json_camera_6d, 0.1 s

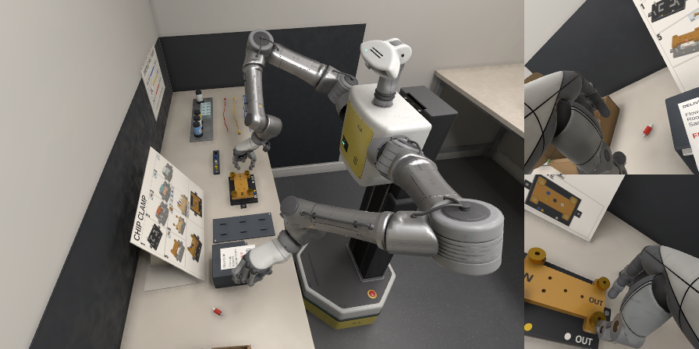R -75 -31 1240, 2 73 68, -99 -5 9, 20, tips 14 25 134, 17 77 135, 7 46 80, -11 44 71. L -33 287 798, -27 81 52, 84 -7 54, 34, tips 14 -16 125, 16 -86 127, 7 -47 80, -11 -43 71. Base. Camera 891, -2 -74 -67
{"right": {"position": [-0.075, -0.031, 1.240], "rotation": [-0.101, 0.678, -0.728, -0.995, -0.052, 0.089], "gripper": 0.020, "thumb": [0.014, 0.025, 0.134], "index": [0.017, 0.077, 0.135], "middle": [0.007, 0.046, 0.080], "ring": [-0.011, 0.044, 0.071]}, "left": {"position": [-0.033, 0.287, 0.798], "rotation": [-0.472, -0.588, 0.657, 0.838, -0.067, 0.542], "gripper": 0.034, "thumb": [0.014, -0.016, 0.125], "index": [0.016, -0.086, 0.127], "middle": [0.007, -0.047, 0.080], "ring": [-0.011, -0.043, 0.071]}, "base": [0.000, 0.000, 0.000]}

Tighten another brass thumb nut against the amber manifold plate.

{"right": {"position": [-0.069, -0.031, 1.242], "rotation": [0.228, 0.649, -0.726, -0.973, 0.170, -0.154], "gripper": 0.020, "thumb": [0.014, 0.025, 0.134], "index": [0.016, 0.076, 0.135], "middle": [0.007, 0.047, 0.080], "ring": [-0.011, 0.044, 0.071]}, "left": {"position": [-0.034, 0.287, 0.797], "rotation": [-0.472, -0.588, 0.657, 0.838, -0.067, 0.542], "gripper": 0.034, "thumb": [0.013, -0.015, 0.125], "index": [0.016, -0.085, 0.126], "middle": [0.007, -0.047, 0.080], "ring": [-0.011, -0.043, 0.070]}, "base": [0.000, 0.000, 0.000]}
